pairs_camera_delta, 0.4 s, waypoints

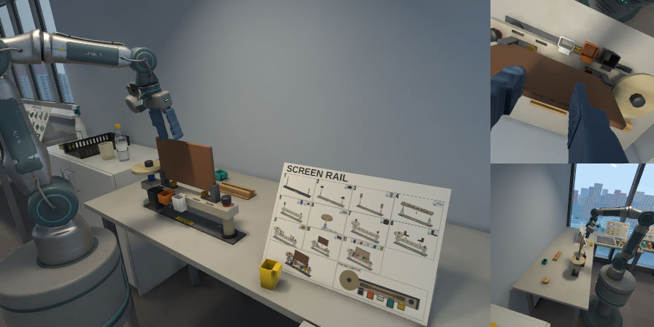R -270 -92 1070, 17 88 43, -82 -11 56, 55. Base. Camera 588, -7 -94 -34

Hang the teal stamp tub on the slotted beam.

position x=+29 y=-46 z=+91 rotation rx=-4.9 ry=-19.4 rz=-7.0
